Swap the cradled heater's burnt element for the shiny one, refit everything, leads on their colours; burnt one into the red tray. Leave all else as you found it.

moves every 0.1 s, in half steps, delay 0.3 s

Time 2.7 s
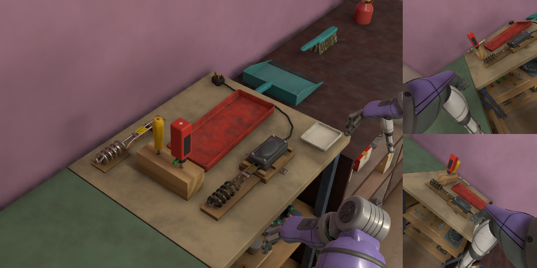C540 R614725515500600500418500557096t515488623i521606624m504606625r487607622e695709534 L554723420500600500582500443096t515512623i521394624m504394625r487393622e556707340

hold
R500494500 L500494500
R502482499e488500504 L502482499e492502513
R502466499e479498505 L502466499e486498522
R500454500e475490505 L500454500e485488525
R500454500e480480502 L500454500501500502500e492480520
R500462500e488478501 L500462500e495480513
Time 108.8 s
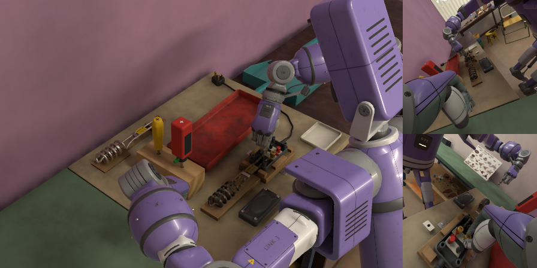C540 R552756542500600500464500407001t515536624i516560625m507545563r490542556e629696574 L490736457500600500451500413000t521456580i517454624m506456575r490460566e513693375

hold
Rt497513496i502485495r500501499
Rt497515495i503483494
R500500500500502500500t498512496i502486495
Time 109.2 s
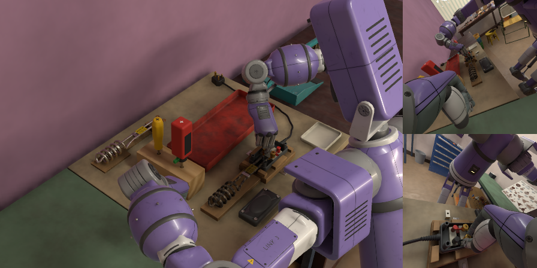C540 R552756542500600499527499404001t518536624i516560625m507545562r490542556e613698571 L490737457500600500451500413000t521456580i517454624m506456575r490460566e512693375

R500500500500514500500t500504499i501495499r500499501
R500500500502532499500t500499500i500501500r500499501e532494507
R501500502502558499500t500498500i500501500
R501500502500580500500t501498500i500502500e573492515
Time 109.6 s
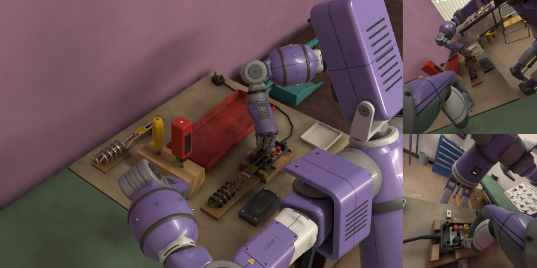C540 R552756542500600499528499404001t517536624i516560626m507545562r490543555e613698571 L490736457500600500451500413000t521456580i517454624m506456575r490460566e512693375

R501500502500590500500t501497500i500502500
R501500502500592500500t501497500i500502500e583482508
R498500501500592500500t500498500i499502499
R500500500500588500500t500498500
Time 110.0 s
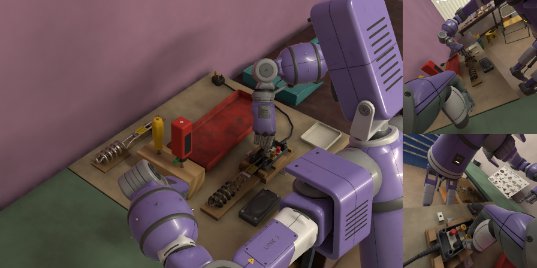C540 R552756542501600500488500401005t517533624i515562626m507545562r490542556e623697573 L490737457500600500451500413000t521456580i517454624m506456575r490460566e513692375

R503500501501580502500e548460496
R503500501501574502500t500498500
R500500500500572500500
R502502499499568498500i500499500m500500501e511490498
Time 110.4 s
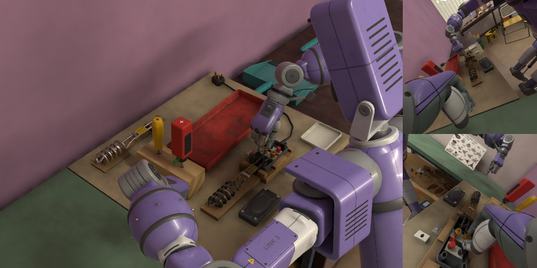C540 R552756542501600500428501430007t517532624i515565625m507545562r490542556e637693574 L490736457500600500451500413000t521456580i517454624m506456575r490460566e512692375

R500500500500566500500e511528502 Le500506500
R499498503500550500500i500500501
Ri500501501
R499502503500504500500
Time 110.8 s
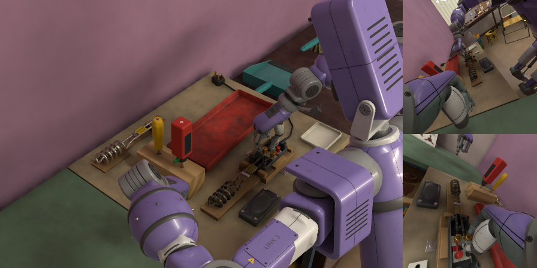C540 R552756542501600500403501475009t517531624i515564625m507545562r490542556e642686573 L490737457500600500451500413000t521456580i517454624m506456575r490460566e512692375

hold
Rt498499500i500499500m500499505r500498505
Rt498503501i500495500m499499511r500498510
R498504501500498500500i500499500
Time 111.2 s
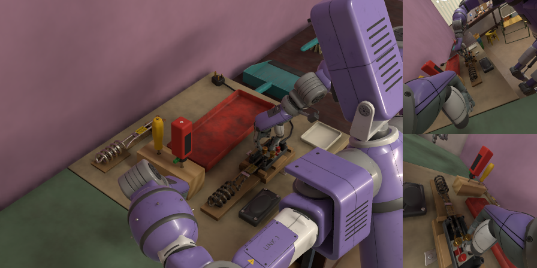C540 R552756542500600500400500497008t517531624i516563625m507545563r490542556e643690574 L490736457500600500451500413000t521456580i517454624m506456575r490460566e512693375

R498504501500492500500
R501504502500488500500t500505500m500500502
R501502502499478498500t500506500
R500502500499468498500t500506500
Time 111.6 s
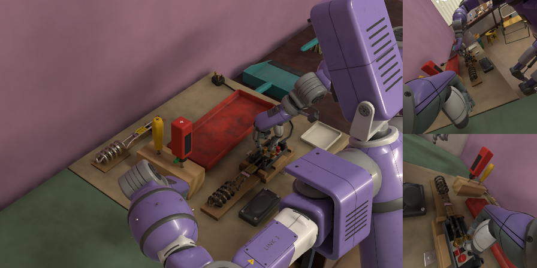C540 R552756542500600500400500496005t515533625i516561626m506544573r490540565e643690574 L490736457500600500451500413000t521456580i517454624m506456575r490460566e512693375

R500504500500452500500t500504498i501494498
R500504500500438500500t500510496i501488497m500500497r500500497e489516502
R498502501500430500500t501514494i503482494e486546505
R498500501500418500500i503484495m500500497r500500497e472562505
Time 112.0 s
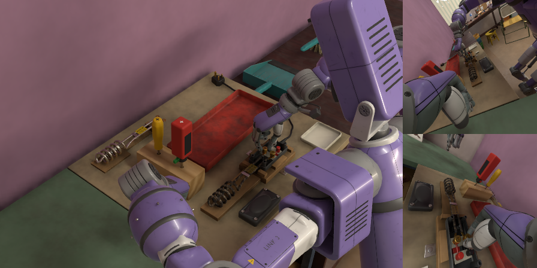C540 R552756542500600500403500477002t516536625i516563626m506543574r490540566e643689574 L490736457500600500451500413000t521456580i517454624m506456575r490460566e512693375

R500500500498406501500t501515495m500500497r500500497
R499500498498398501500i502484494m500500497r500500497
R499500498501394502500m500500497
R499500498501392502500m500500497r500500497e404508488
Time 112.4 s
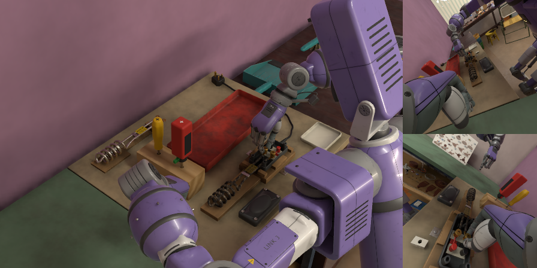C540 R552756543501600500431500428001t516537624i516561625m506544571r490540563e640697574 L490736457500600500451500413000t521456580i517454624m506456575r490460566e513692375

R502500499500390500500
R500500500500422500500m500500497r500501497
R500500500502462499500
Rt497515495m500500497r500501498
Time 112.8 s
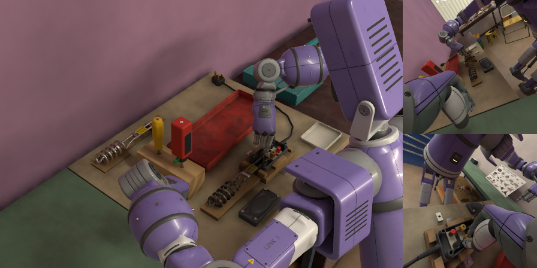C540 R552756542500600499502499400001t517536624i516560625m506544567r490540559e622703573 L490736457500600500451500413000t521456580i517454624m506456575r490460566e512693375

hold
Rt497514495i503485495r500501499
R500502500500510500500t498507498i501493498e509494503
R500500500500524500500t501500500i500500499m500500501r500500501e519494506
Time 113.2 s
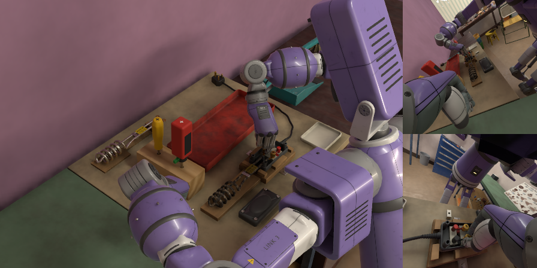C540 R552756542501600500529499404001t518536624i516560625m506544564r490542557e613703570 L490736457500600500451500413000t521456580i517454624m506456575r490460566e512692375

R501500502500548500500t500499500i499501500r500499501
R501502502500572500500t501498500i500501500
R501502502500586500500t500497500i500502500e580494513
R500500500500590500500t500497500i500502500
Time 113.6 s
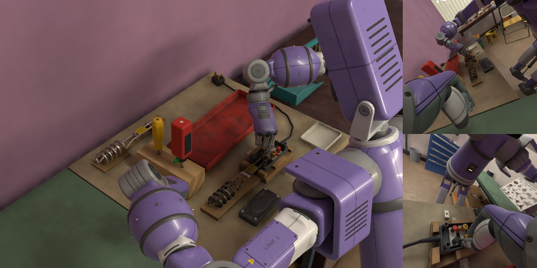C540 R552756542501600500516500401002t518536625i515562625m506544564r490542557e615702571 L490736457500600500451500413000t521456580i517454624m506456575r490460566e512693375

R500498500500590500500i500502500
R501500502500592500500t500498500m500500501e574476502
R501500502500586500500i500499500
R503500501500582500500t501497500
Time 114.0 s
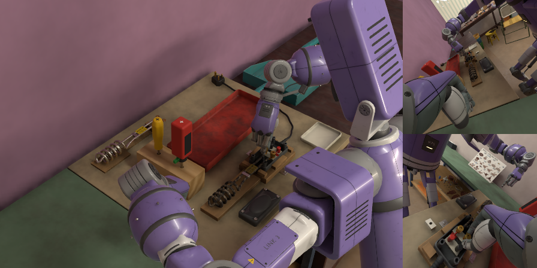C540 R552756542501600500454501411006t518533625i515564625m506544565r490541557e630701574 L490736457500600500451500413000t521456580i517454624m506456575r490460566e513692375

R502502499500580500500t500497500r500500501
R502500499500578500500t499498500m500500504r500499504e520502498
R500500500500574500500t498499500m500500505r500499505e509532499
R499500503501548502500m500499503
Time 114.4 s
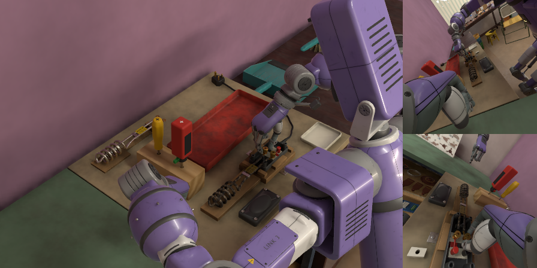C540 R552756543501600500410501456008t518531624i515564625m506544565r490541557e642696574 L490736457500600500451500413000t521456580i517454624m506456575r490460566e512692375

R498500504501518502500m500500502
Ri499501500
Ri499502500
Rt499503500m500500504r500500504
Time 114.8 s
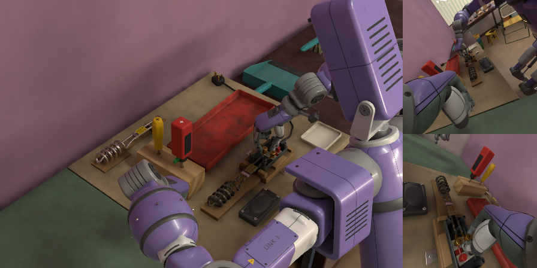C540 R552756542500600500400500497008t517530624i516563625m507543569r490540562e645699574 L490736457500600500451500413000t521456580i517454624m506456575r490460566e512692375

R501500504500498500500t498505500
R501500504500496500500i499503501
R499502503500492500500t499505500
R498502501500486500500t500505500
R500502500499476498500t500503500
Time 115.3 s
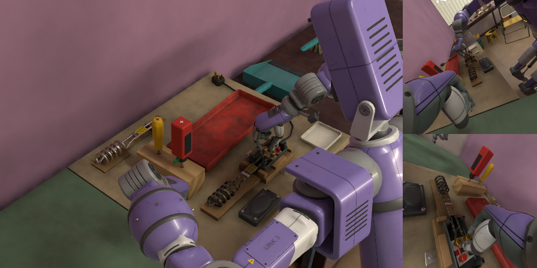C540 R552756542500600500400500497006t516532624i516563625m507543573r490540565e645699574 L490736457500600500451500413000t521456580i517454624m506456575r490460566e512692375

R500502500499462498500t501505498i501496499r500500499
R498502501500442500500t501510496i502489497m500500497r500500497
R497502499500426500500t501515494i502485495
R497500499500416500500t501514495m500500497r500500497e465534502
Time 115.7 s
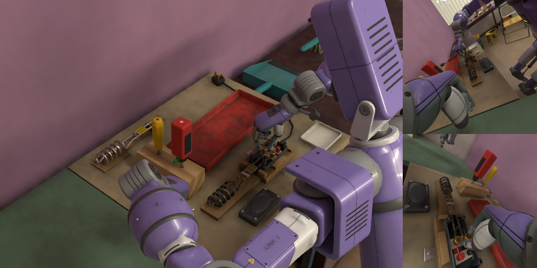C540 R552756543500600500401500486003t515536625i515564625m507543574r490540566e645699574 L490736457500600500451500413000t521456580i517454624m506456575r490460566e512692375

R499500498498404501500m500500497r500500497
R501500497498394501500m500500497
R501500497498390501500i502486496m500500497r500500497
R502502496500390500500m500500497r500500497e403506489
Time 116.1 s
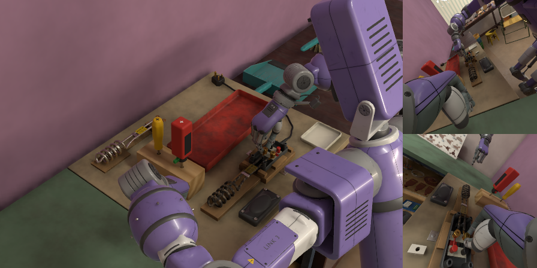C540 R552756543501600501421501439000t515538623i515562625m507543571r490540563e641701574 L490736457500600500451500413000t521456580i517454624m506456575r490460566e512693375

R502502496501390502500
R503500498500412500500m500500497r500501497e421486484
R504502499502454499500
R504502499
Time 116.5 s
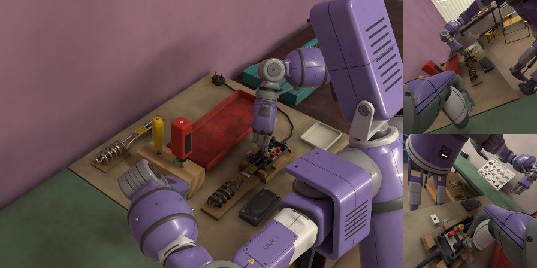C540 R552756543500600499488499401000t514538623i515562625m507543567r490540559e623706573 L490736457500600500451500413000t521456580i517454624m506456575r490460566e512693375

R506502501502498499500t504513495m500501498r500501499
hold
hold
R500500500500500500500
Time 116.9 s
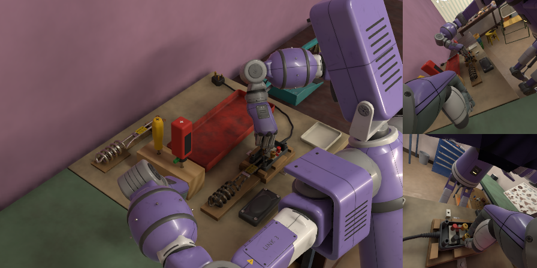C540 R551756542499600499528499404000t514537624i515561625m507544565r490541557e613705570 L490737457500600500451500413000t521456580i517454624m506456575r490460566e512693375

hold
R503500501
hold
R500500500500500500500
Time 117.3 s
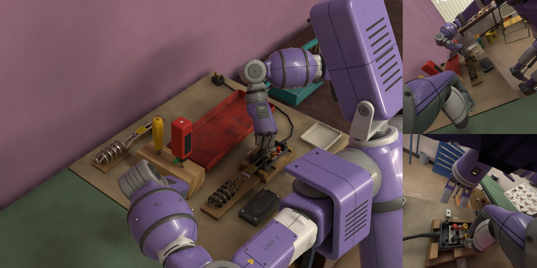C540 R551756542500600498529498404000t515537624i516561625m507545563r490542556e613705570 L490736457500600500451500413000t521456580i517454624m506456575r490460566e512693375

hold
hold
hold
Rt502510497i501492497r500501500
Rt500503499i500497499
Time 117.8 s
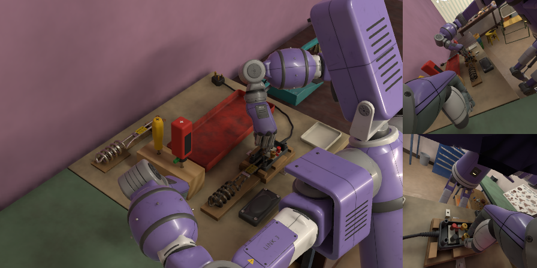C540 R551756542500600497530497405001t515537624i516560625m507544563r490543556e612705570 L490736457500600500451500413000t521456580i517454624m506456575r490460566e512693375

Rt500499500i500501500r500499500
Rt500499500i500501500r500499500
Rt500498500i500502500
Rt501498500i500502500
Ri500502500
Ri500501500
Ri500499500
Rt500499500
R500500500500504500500
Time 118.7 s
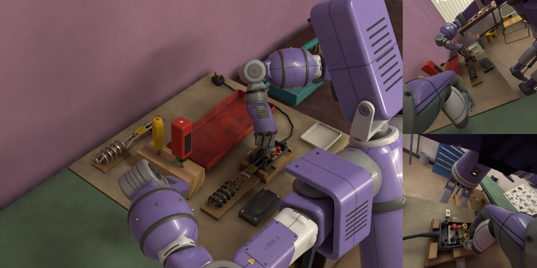C540 R551756542500600498529498404005t515534624i516563625m507544563r490542556e612705570 L490736457500600500451500413000t521456580i517454624m506456575r490460566e512693375

R503502501503516498500t500498500
R507504503503534498500t500499500
R505502504502560499500
R504502502500580500500e573498515
R501502502500588500500
R501500502500592500500
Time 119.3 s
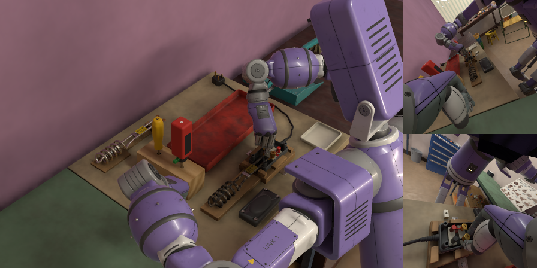C540 R552756542500600500517500401005t515533623i516563625m507544563r490542556e616705571 L490736457500600500451500413000t521456580i517454624m506456575r490460566e512693375

R501500502500590500500t501500500e576484504
R501500502500590500500
R500500500498586501500
R500500500498586501500i500498499
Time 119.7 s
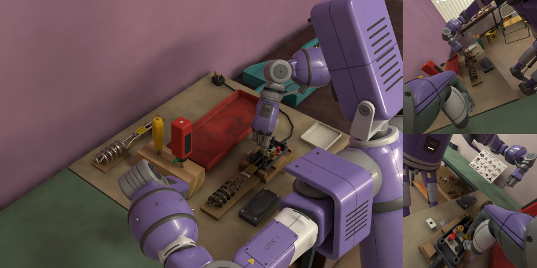C540 R552756542501600500456501410006t515533624i515563625m507544563r490542556e632704574 L490736457500600500451500413000t521456580i517454624m506456575r490460566e513693375

R502500499500586500500e529502497
R502500499500584500500e515526497
R499500503500562500500
hold
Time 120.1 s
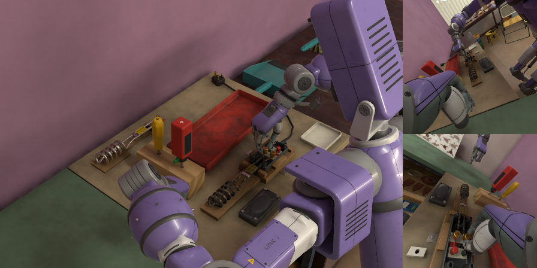C540 R552756543501600500410501456005t516533623i516563625m507544563r490542556e643700574 L490736457500600500451500413000t521456580i517454624m506456575r490460566e512692375

R499500503501506502500i499500501
Rt499500500
Ri499501501
Rt499498501i499502501m500499505r500499505
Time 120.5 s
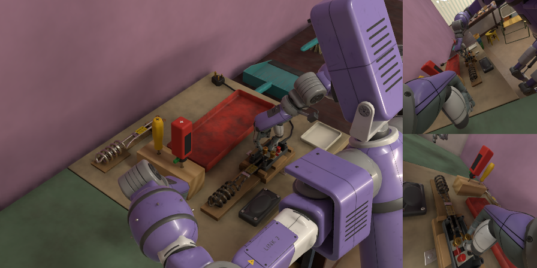C540 R552756543501600500400501497005t516533623i516561624m507544563r490542556e645704574 L490736457500600500451500413000t521456580i517454624m506456575r490460566e512693375

R500502500499498498500t500502501m499499511r500498510
R500502500499496498500t500503501
R500502500500492500500t500505500i500502500
R500502500500488500500
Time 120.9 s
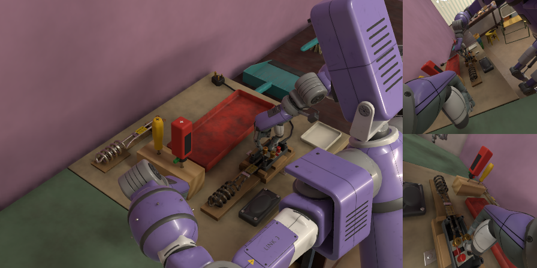C540 R552756542500600500400500497005t515532624i515561625m507544564r490542557e645704574 L490736457500600500451500413000t521456580i517454624m506456575r490460566e512693375

R498502501500480500500t500505498i501494498
R497502499500468500500t501510497i502488497m500500497r500500498
R499502498500448500500t501514495i502484495r500500497
R499502498500428500500t500510497i501491498m500500497
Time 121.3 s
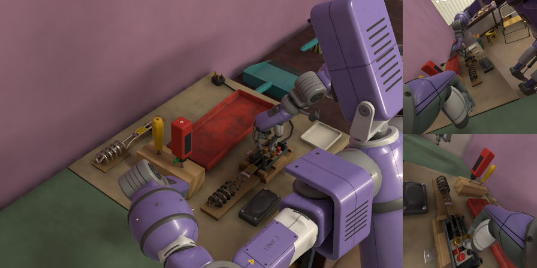C540 R552756543500600500400500492003t515535625i515562625m506543574r490540566e646703574 L490736457500600500451500413000t521456580i517454624m506456575r490460566e512693375

R499502498500414500500t501508497m500500497r500500497
R501500497500402500500t502509497i502490497m500500497r500500497
R501500497498394501500t502510497i502487496m500500497
R501502497498394501500t502512496i503485495m500500497r500500497
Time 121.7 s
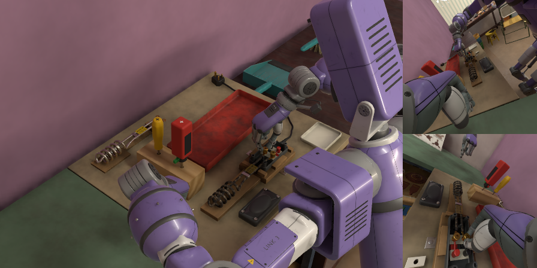C540 R552756543500600500410500456000t515536624i516560625m506544571r490540563e644703574 L490736457500600500451500413000t521456580i517454624m506456575r490460566e512693375

R503502498500392500500t502513496m500500497e404504491
R503502498502388499500m500500497r500501497
R503502498502404499500m500500497
R504502499502444499500i502485494
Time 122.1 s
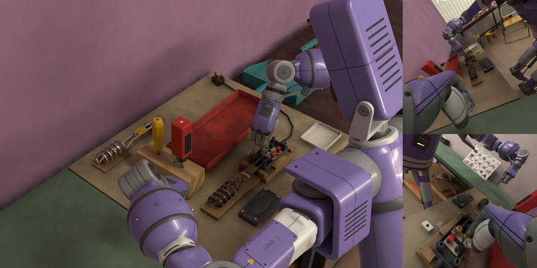C540 R551756542500600500464500407001t515536624i516560625m506544568r490540560e630708574 L490736457500600500451500413000t521456580i517454624m506456575r490460566e512693375

R506502501502482499500m500501498r500501499
hold
hold
R500500500500500500500t503514495i502486495r500501499
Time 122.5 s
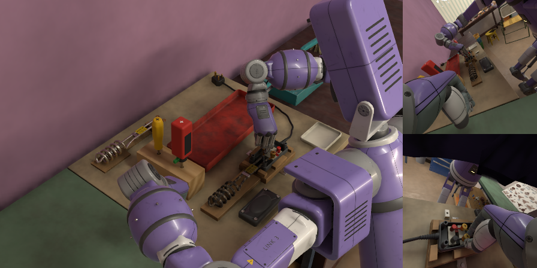C540 R551756542500600499527499404001t515536624i516560625m506544564r490541557e613708570 L490737457500600500451500413000t521456580i517454624m506456575r490460566e512693375

hold
hold
hold
R500500500500500500500
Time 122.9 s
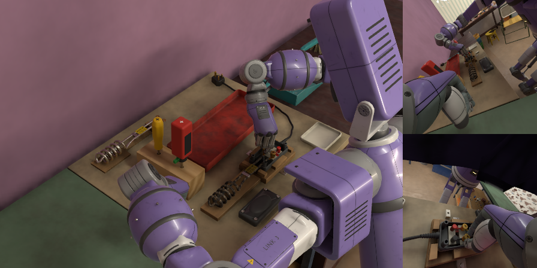C540 R551756542500600499529499404001t515536624i516559625m506545563r490542556e613708570 L490737457500600500451500413000t521456580i517454624m506456575r490460566e512693375

hold
hold
hold
R500500500500500500500
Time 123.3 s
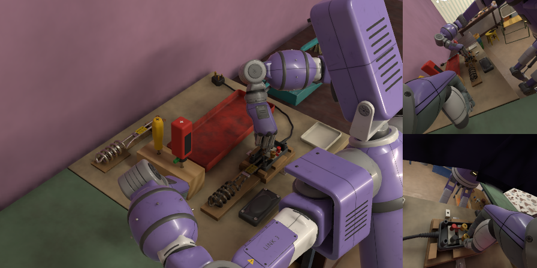C540 R551756542500600498529498404001t515536624i516559625m506545563r490542556e612708570 L490736457500600500451500413000t521456580i517454624m506456575r490460566e512693375

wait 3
Ri502488496r500501500
Rt501506498i501494498
Rt500499500i500501500r500499500
Rr500499500
Rt500498500i500501500
Ri500502500
Rt501497500i500503500
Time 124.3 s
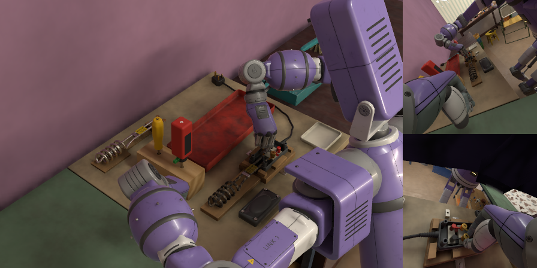C540 R551756542500600498529498404002t515535624i516560625m506545563r490543556e612708570 L490736457500600500451500413000t521456580i517454624m506456575r490460566e512693375

hold
Ri499500500
Rt500498500i500499500
hold
R503502501502510499500
R507502503503526498500
R508504504503550498500
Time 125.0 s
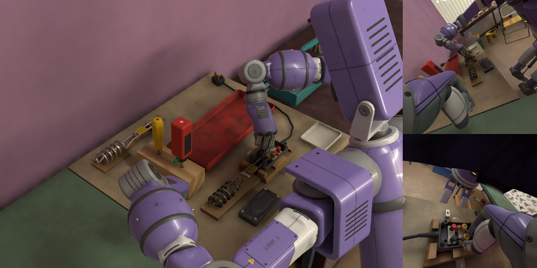C540 R551756542500600498529498404007t516532624i515563625m506545563r490542556e612708570 L490736457500600500451500413000t521456580i517454624m506456575r490460566e512693375

R503504505502574499500e569500516
R501502502500586500500
R501502502500590500500
R501502502498592501500e581492505
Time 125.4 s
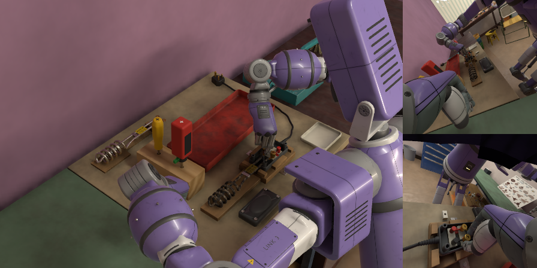C540 R552756542500600500509500400007t515531624i516562625m506545563r490542556e618708571 L490736457500600500451500413000t521456580i517454624m506456575r490460566e512693375

R501500502498590501500t501500500
R501500502500590500500i500498499
R503500501500588500500i500499500
R502500499500588500500t501498501
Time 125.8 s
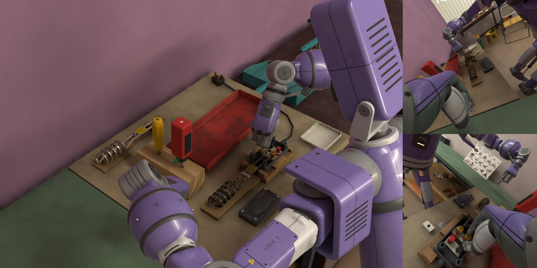C540 R552756542501600500447501415007t515531624i516563625m506545563r490542556e634707574 L490736457500600500451500413000t521456580i517454624m506456575r490460566e513693375

R502500499500586500500i500499500e520508498
R500500500500570500500
R499500503501538502500
hold
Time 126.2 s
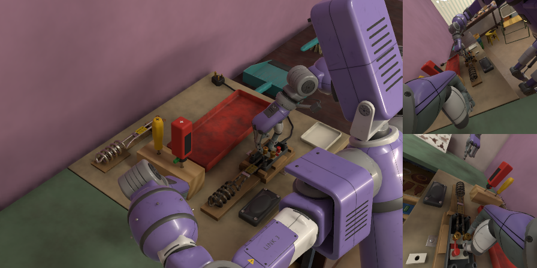C540 R552756542501600500406501466007t516531624i516563625m506545563r490542556e645704574 L490736457500600500451500413000t521456580i517454624m506456575r490460566e512692375

Ri499500500
hold
R499502503t499504500i499502500m500499512r500498510
R499502503499498498500
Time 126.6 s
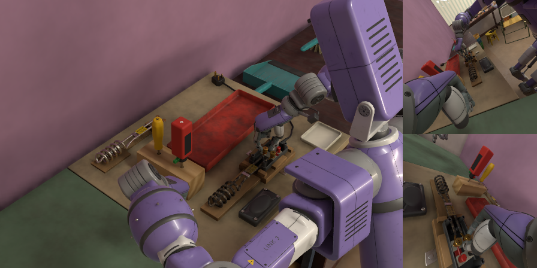C540 R552756542500600500400500497007t516531624i516561625m506545563r490542556e645706574 L490736457500600500451500413000t521456580i517454624m506456575r490460566e512693375

R501502502500494500500t499504500
R500502500500488500500t500501500i500503501
R500502500498482501500t501505498i501497499m500500499
R497502499498472501500t501510497i501491498m500500497r500500497
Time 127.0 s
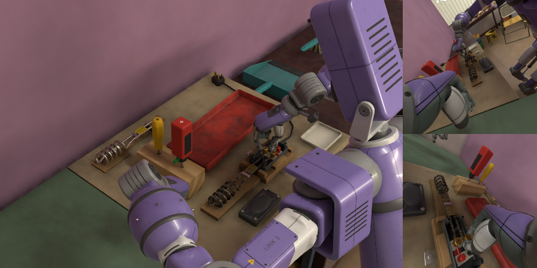C540 R552756542500600500400500497004t515533624i515562624m506543571r490540563e645706574 L490736457500600500451500413000t521456580i517454624m506456575r490460566e512693375

R500502500500454500500t501515495i502487496
R499500498500430500500t501511496i501490497m500500497
R499500498500414500500t501509497i501492497m500500497r500500497
R499500498500402500500t501506498i501493498m500500497
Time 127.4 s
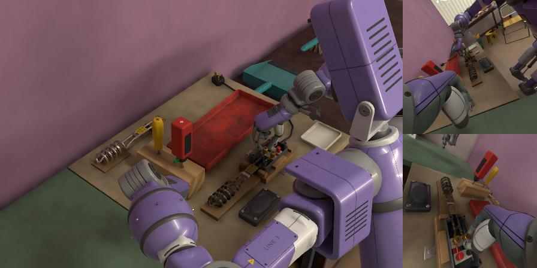C540 R552756543500600500401500483002t515535624i516561624m506544573r490540565e646706574 L490736457500600500451500413000t521456580i517454624m506456575r490460566e512693375

R501500497500396500500t501507498i501491498m500500497r500500497
R501500497498390501500t501509498i502489497m500500497r500500497e416512497
R502500496498390501500t502510497i502487496m500500497
R503500498500390500500t502511496i502486495m500500497r500501497
